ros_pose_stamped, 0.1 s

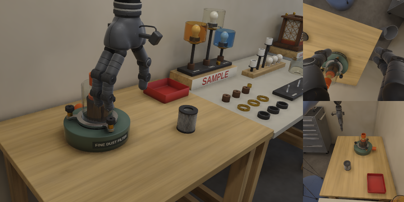R 695 147 1063, 0 0 -100, 17 99 0, 125, tips 0 -76 177, 15 72 178, -15 72 178. Camera 387 713 1345, 35 -83 -43, -91 -42 7
pose: {position: {x: 0.6946, y: 0.1474, z: 1.0630}, orientation: {x: -0.084, y: -0.996, z: -0.001, w: 0.000}}
gripper: {position: 0.1252}
thumb: {thumb_x: 0.0000, thumb_y: -0.0757, thumb_z: 0.1766}
index: {index_x: 0.0152, index_y: 0.0720, index_z: 0.1779}
middle: {middle_x: -0.0152, middle_y: 0.0720, middle_z: 0.1779}

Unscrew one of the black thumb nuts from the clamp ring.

pose: {position: {x: 0.7311, y: 0.0927, z: 1.0625}, orientation: {x: -0.183, y: -0.983, z: 0.002, w: 0.000}}
gripper: {position: 0.1094}
thumb: {thumb_x: 0.0000, thumb_y: -0.0697, thumb_z: 0.1766}
index: {index_x: 0.0152, index_y: 0.0600, index_z: 0.1779}
middle: {middle_x: -0.0152, middle_y: 0.0600, middle_z: 0.1779}
